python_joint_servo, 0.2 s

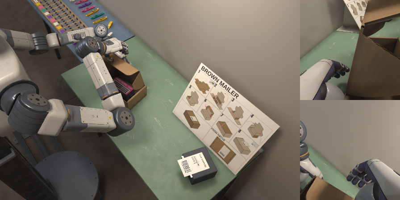R joints 46 14 -59 117 5 -97 57, 530 15 1027, 26 3 -96, 96 11 26, 47, tips 15 17 124, 21 78 125, 4 78 125, -13 79 121, -27 81 109. L joints 39 21 -37 65 80 -71 -28, 564 83 838, -39 -31 -87, -62 78 0, 96, tips 15 12 123, 21 -106 124, 4 -107 125, -12 -107 122, -28 -104 102. Torso joints 761. Base. Camera 59 -784 1927, 38 45 -81, 76 -65 0
right.servo_j([0.800, 0.253, -1.026, 2.038, 0.081, -1.686, 0.991])
right.gripper.move(0.047)
right.move_thumb(0.015, 0.017, 0.124)
right.move_index(0.021, 0.078, 0.125)
right.move_middle(0.004, 0.078, 0.125)
right.move_ring(-0.013, 0.079, 0.121)
right.move_little(-0.027, 0.081, 0.109)
left.servo_j([0.673, 0.371, -0.650, 1.133, 1.405, -1.241, -0.492])
left.gripper.move(0.096)
left.move_thumb(0.015, 0.012, 0.123)
left.move_index(0.021, -0.106, 0.124)
left.move_middle(0.004, -0.107, 0.125)
left.move_ring(-0.012, -0.107, 0.122)
left.move_little(-0.028, -0.104, 0.102)
torso.move(0.761)
base.move(0.000, 0.000, 0.000)

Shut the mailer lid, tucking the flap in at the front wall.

right.servo_j([0.739, 0.299, -1.106, 2.112, -0.021, -1.667, 1.056])
right.gripper.move(0.048)
right.move_thumb(0.015, 0.015, 0.124)
right.move_little(-0.028, 0.081, 0.109)
left.servo_j([0.673, 0.371, -0.650, 1.135, 1.404, -1.241, -0.490])
left.move_thumb(0.015, 0.013, 0.123)
left.move_index(0.021, -0.107, 0.124)
left.move_ring(-0.012, -0.107, 0.121)
left.move_little(-0.028, -0.104, 0.103)
